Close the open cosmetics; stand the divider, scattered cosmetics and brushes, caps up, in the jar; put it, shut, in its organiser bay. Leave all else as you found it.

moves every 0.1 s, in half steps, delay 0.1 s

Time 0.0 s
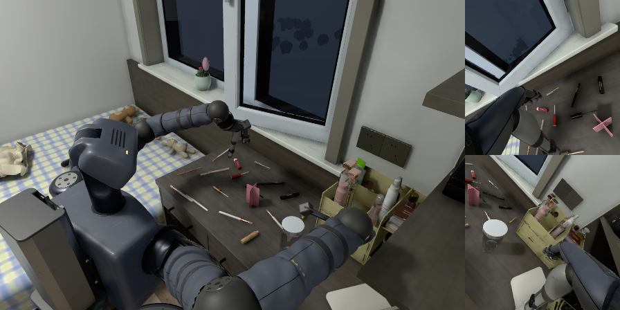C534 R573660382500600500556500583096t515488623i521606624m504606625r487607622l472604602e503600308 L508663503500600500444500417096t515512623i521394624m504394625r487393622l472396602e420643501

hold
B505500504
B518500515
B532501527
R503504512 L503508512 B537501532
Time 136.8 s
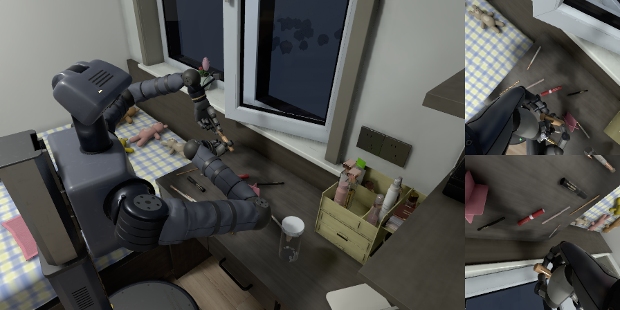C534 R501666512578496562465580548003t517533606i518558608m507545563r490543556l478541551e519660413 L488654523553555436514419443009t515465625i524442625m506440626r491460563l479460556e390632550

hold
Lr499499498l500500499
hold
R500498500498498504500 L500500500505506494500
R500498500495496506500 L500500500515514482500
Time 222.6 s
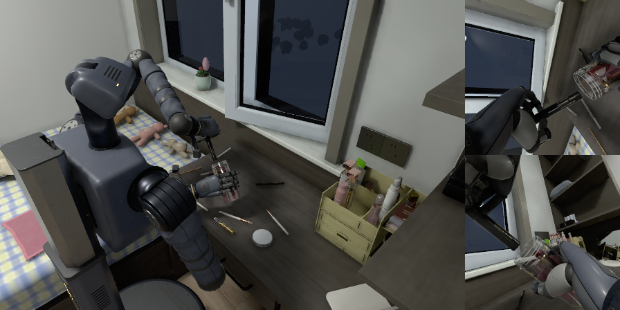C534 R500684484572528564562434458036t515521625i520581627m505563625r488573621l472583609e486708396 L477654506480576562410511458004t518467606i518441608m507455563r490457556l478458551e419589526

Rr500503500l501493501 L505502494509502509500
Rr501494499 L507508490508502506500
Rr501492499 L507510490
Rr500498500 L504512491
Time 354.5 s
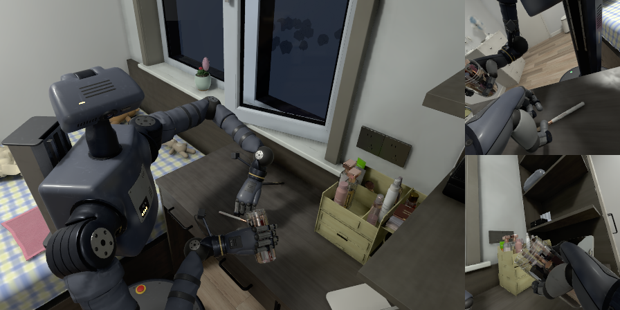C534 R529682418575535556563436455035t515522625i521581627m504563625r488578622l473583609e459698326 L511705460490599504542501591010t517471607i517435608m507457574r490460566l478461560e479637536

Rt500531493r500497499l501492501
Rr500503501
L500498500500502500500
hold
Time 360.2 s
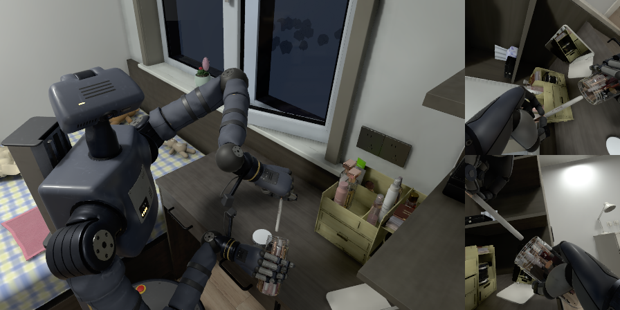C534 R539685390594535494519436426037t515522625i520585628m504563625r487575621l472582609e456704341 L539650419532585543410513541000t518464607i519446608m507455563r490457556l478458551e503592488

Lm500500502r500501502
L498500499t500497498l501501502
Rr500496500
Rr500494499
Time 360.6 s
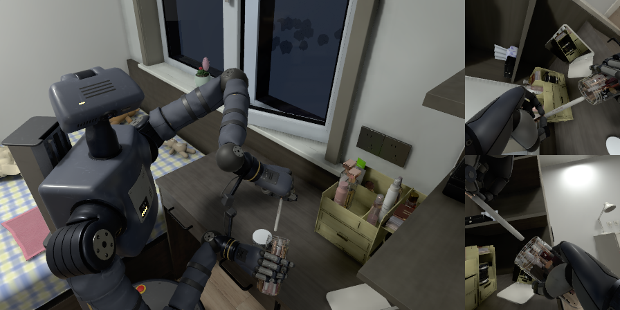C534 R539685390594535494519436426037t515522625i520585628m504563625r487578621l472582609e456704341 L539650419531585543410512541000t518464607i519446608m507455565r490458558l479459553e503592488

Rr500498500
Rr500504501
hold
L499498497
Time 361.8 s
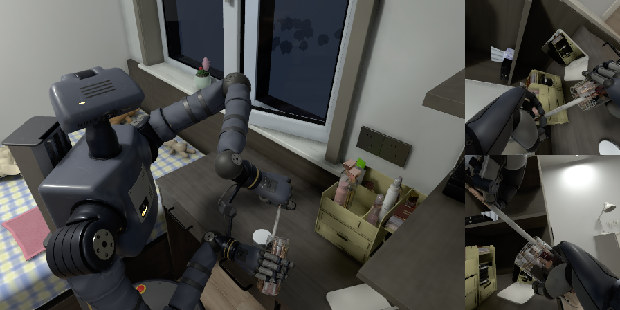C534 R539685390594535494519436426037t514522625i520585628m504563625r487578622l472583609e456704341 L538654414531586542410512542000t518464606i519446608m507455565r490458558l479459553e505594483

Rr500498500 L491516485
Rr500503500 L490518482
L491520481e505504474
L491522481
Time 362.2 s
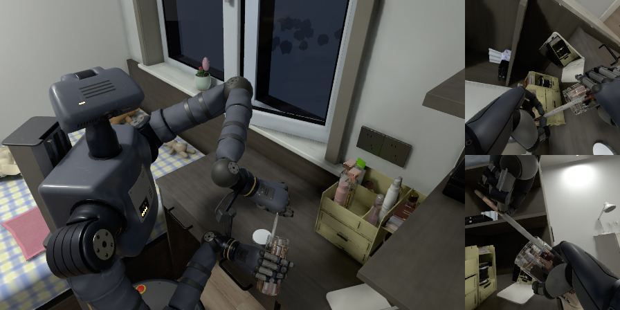C534 R539685390594535494519436426038t514521625i520585628m504563625r487577621l472582609e456704341 L535658410531586542410512542000t518464606i519446608m507455565r490458558l479459553e507596477

Rt500532492r500497500 L493522481
Rr500495499 L494524484
Rr500498500 L499526484
Rr500504501 L499526482
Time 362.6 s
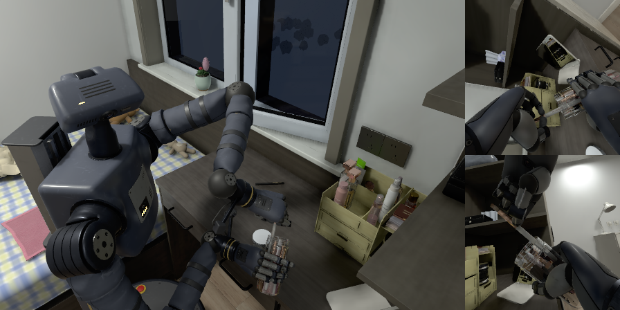C534 R539685390594535494519436426037t514522625i520585628m504563625r487575621l472582609e456704341 L534662406531585542410512542000t518464606i519446608m507455565r490458558l479459553e508598473

L496524480
L495518482
Rr500497499 L497508492
Rr500495499
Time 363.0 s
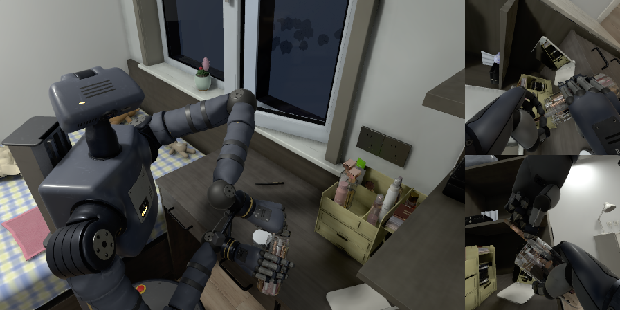C534 R539685390594535494519436426037t514522625i520585628m504563625r487579622l472582609e456704341 L534667402531585542410512542000t518464606i519446608m507455565r490458558l479459553e509601468

hold
Rr500503500
hold
hold
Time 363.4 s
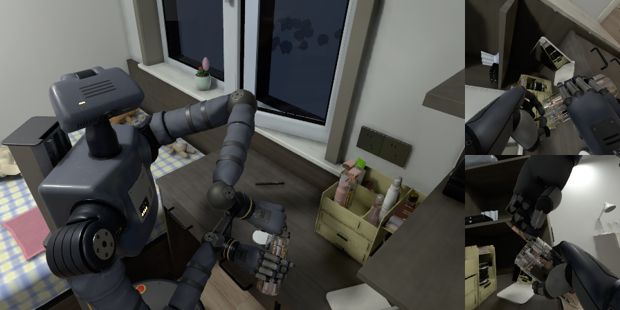C534 R539685390594535494519436426037t514522625i520585628m504563625r487575621l472582609e456704341 L534668402531586542410512542000t518464606i519446608m507455565r490458558l479459553e509601468

Rr500497500
Rr501493499
Rr500496500
Rr500504501
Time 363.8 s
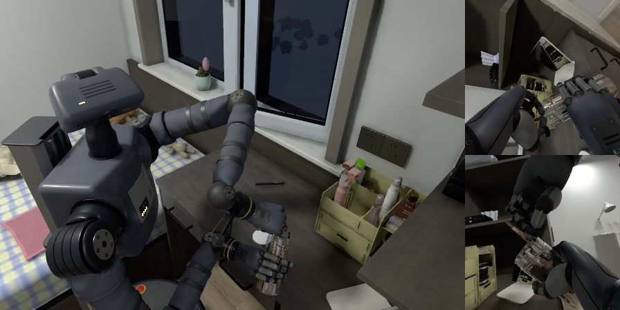C534 R539685390594535494519436426037t514522625i520585628m504563625r488573621l472582609e456704341 L534668402531586542410512542000t518464606i519446608m507455565r490458558l479459553e509601468

Lt500498500i500502499
Lt500499500i500501500
Rr500500499 Lt500501500i500499500
Rr500496499 Lt500503500i500497500
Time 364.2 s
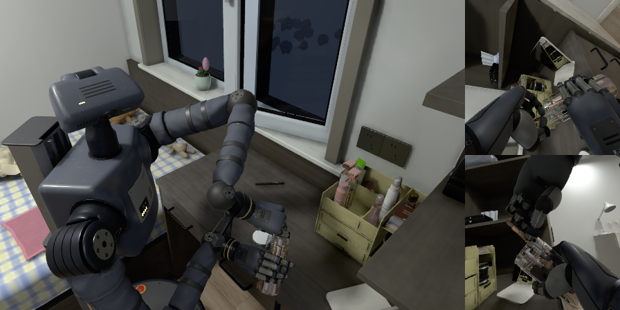C534 R539685390594535494519436426037t514522625i520585628m504563625r488578622l472582609e456704341 L534668402531586542410512542000t518464607i519446608m507455565r490458558l479459553e509601468

Lt500505500i500495500
Rr500499500 Lt500505500i499492500m500501503r500500502l500500502
Rt501531493r500504501 Lt500502500m499501505r500500503l500501504
Lm499500506r500500504
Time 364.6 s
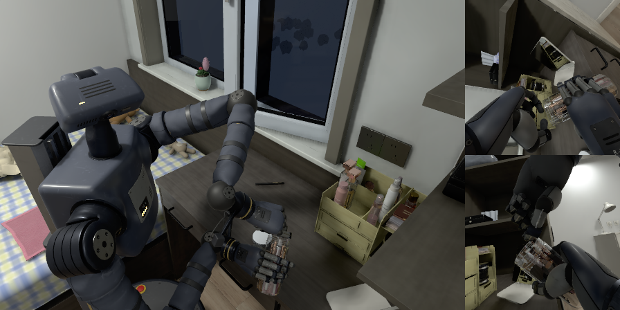C534 R539685390594535494519436426037t515522625i520585628m504563625r488576621l472582609e456704341 L534668402531586542410512542007t518469607i518438608m507456568r490458560l479460555e509601468

R498498505500498500500 L501494507t500502500i499496500m500500505l500501504
R493498515500492500500r500496499 L505480522m500500504r500500502
R488496525499484502500t500532492r500494499 L506476549497490501500r500500502e491480544
R484496535499474502500r500497499 L506488584491468505500e492492562
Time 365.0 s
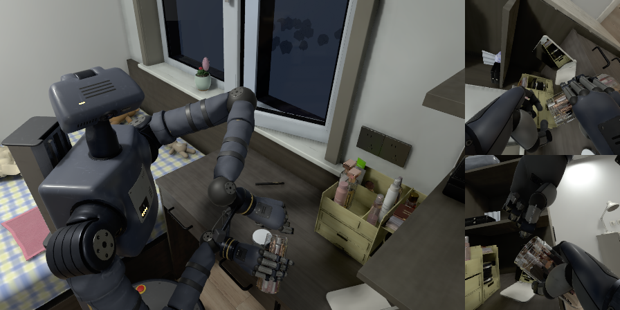C534 R539685393594535498522436427037t515522625i520585628m504563625r488576621l472582609e456704341 L534665406530586542410512541010t518471607i518435608m506456573r490458563l478461559e509600471

R483496543500466500500r500504501 L504506607486450507500r500501501l501500501e495510574
R481496546500460500500 L503520620481438507500r500501501e493520583
R480494548500456500500 L500528625480432506500e489526587
R480494548500456500500r500498499l501493501 L498532626479432503500r500501501e480520588
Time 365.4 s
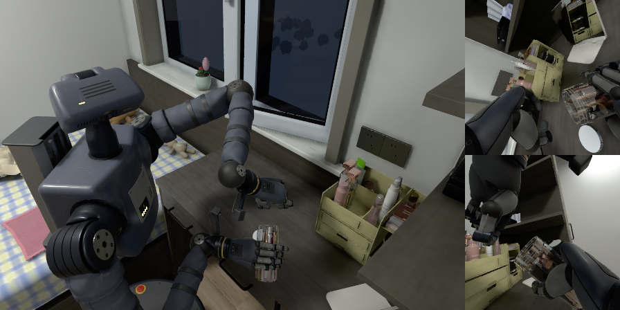C534 R535684403591535523541436435037t515522625i520585628m504563625r488578622l472582609e455703335 L534667430510592539400510502011t518471607i517434608m506456574r490459565l479461560e507601487

R481494546500458500500r500495499 L496536625478432499500e471508583
R482494545500462500500 L494538625479432497500e466516585
R484494539500470500500r500503500 L493540622480432495500e462530588
R490496533500478500500 L492542624482432492500e456540588
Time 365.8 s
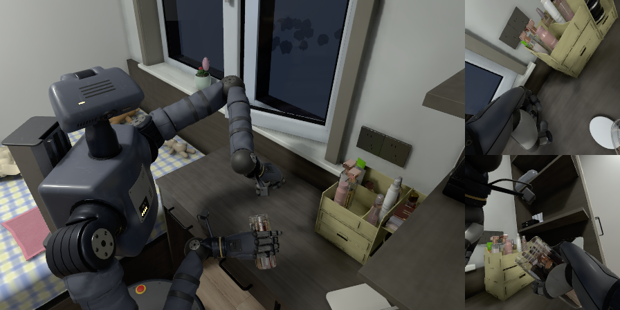C534 R530683414580535549559436450037t515522625i520585628m504563625r488574621l472582609e457699327 L533676457494597523413506451011t518471607i517434608m506456574r490460566l479461560e501605506

R493496521500486500500 L492544624483432488500e449540582
R497498507t499531493r500495500 L491546621484432486500e444538575
Rr500493499 L488550618487432485500
Rr500497500 L489552616488432483500
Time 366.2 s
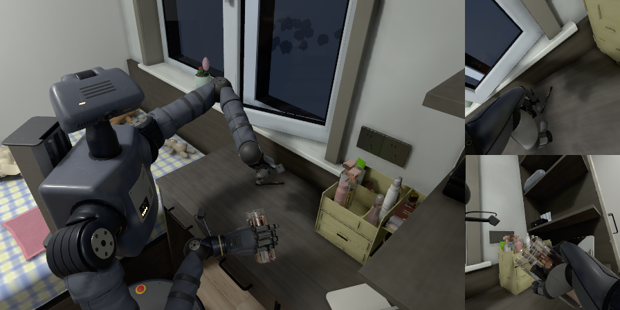C534 R529682418575535556563436456037t515522625i520585628m504563625r488575621l472582609e458699326 L531686483495600506451503413011t518471607i517434608m506456574r490460566l479461560e490613525

R500498500t499532492r500505501l501494500 L489556611490434482500
L489560602495440482500
L490558581496452485500
Rr500498499l501495501 L494548552498470490500
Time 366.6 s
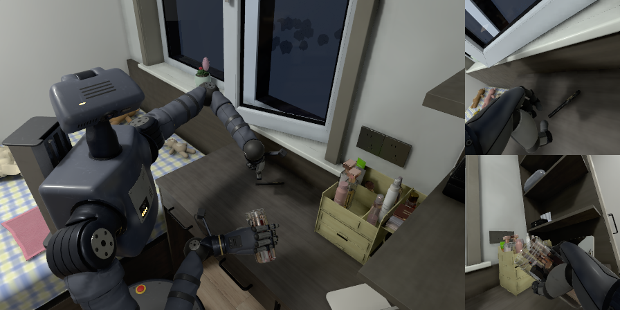C534 R529682418575535556563436456037t515522625i520585628m504563625r488578622l472582609e458699326 L529700508508600500500499400011t518471607i517434608m506456574r490460566l479461560e475625539

Rr500495499 L497534527500486496500
L500516511
Rt500531493r500503501l500492501
hold
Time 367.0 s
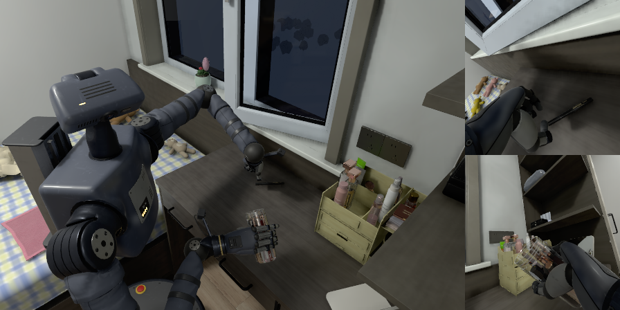C534 R529682418575535556563436456037t514522625i520585628m504563625r488574621l472583609e458699326 L529705512510599500507499400011t518471607i517434608m506456574r490460566l479461560e474627540

hold
Rt500532492r500499499
Rr500496499
hold
Rr500501500
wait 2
L500522500
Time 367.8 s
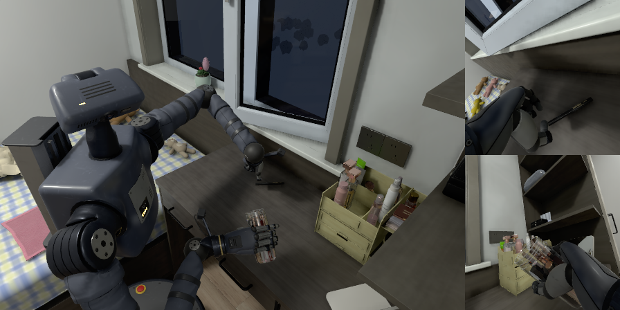C534 R529682418575535556563436456037t514522625i520585628m504563625r488577621l472582609e458699326 L529705512510599500506499400011t518471607i517434608m506456574r490460566l479461560e474627540

Rr500497500 L499544502
R500500500 L501550503500502500500
Rr500500501 L502546501
Rt501532493r500504500 L500536500e513510491
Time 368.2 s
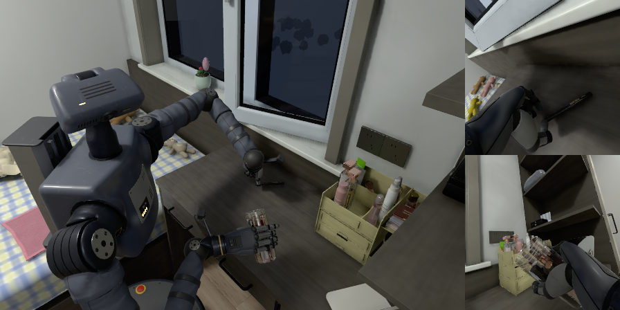C534 R529682418575535556563436456037t514522625i520585628m504563625r488575621l472582609e458699326 L529714512510599500505499400011t518471607i517434608m506456574r490460566l479461560e476630538

L498526499e510504493
L498514499
Rt500533492r500493499
Lt500495500i501505500
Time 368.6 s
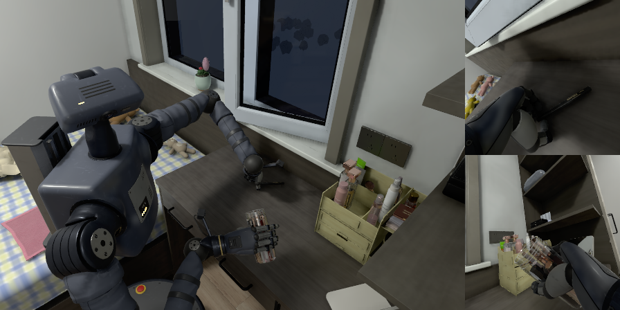C534 R529682418575535556563436456038t515521625i520585628m504563625r488577621l472582609e458698326 L529718512511599500506500400011t518471606i518434608m506456574r490460566l479461560e478631537

Rr500497500 L500504500
Rr500506501 Li500505500
Ri500486500m501490496r500508501 Li500504500
Rr500504500 Li500504500
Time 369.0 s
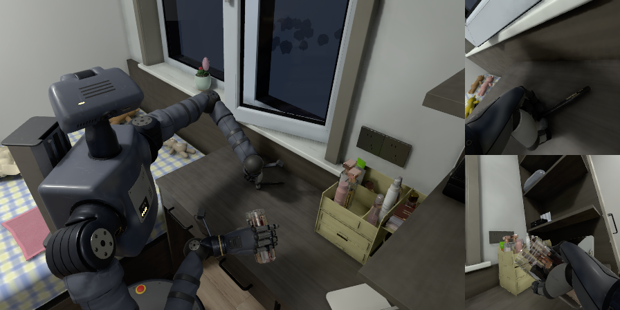C534 R529682418575535556563436455038t515521625i520584628m504563625r487577621l472582609e458698326 L529718512510599500505499400004t518467606i518439607m506456574r490460566l479461560e478631537

Ri500487500r500494499 Lt500498500i501504500
Lt500497501i501504501
Li500504501
Rr500505501 Lt500501500i499500500
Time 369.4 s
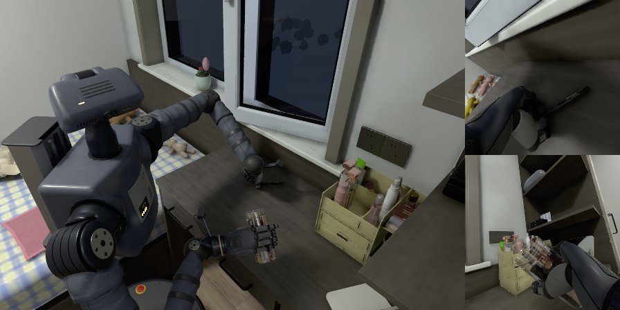C534 R529682418575535556563436455037t515521625i520583628m504563625r487573621l472582609e458698326 L529718512511599500505499400000t518465606i519443608m506456574r490460566l479461560e478631537

Ri500487500r500507501l501492501 Lt500498498i500502498m500500499r500500499l500500498
Ri500488500r500504501l501493501 Lt501495497i501504497m500500497r500500497
Rr500497500 Ll501500497
Rr500492499 Lt501494498i501505498m500500497r500500497
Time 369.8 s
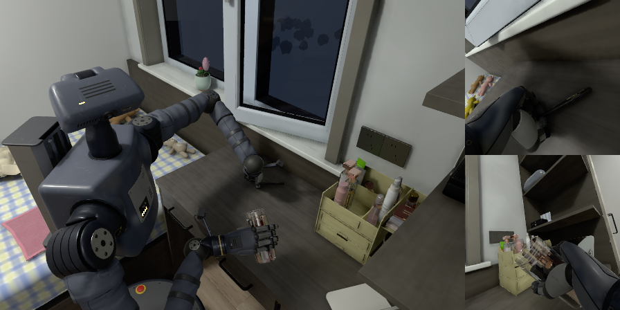C534 R529682418575535556563436456037t515521625i520582628m504563625r487579622l472582609e458698326 L529718512510599500506499400000t518464605i519444606m506456572r490460564l479461558e478631537

Rr500498499 Lm500500497r500500497l501500497
Rr500504500 Lt500494498i501505498m500500497r500500497
Lm500500497r500500497l500500498
Lm500500497r500500497l500500498
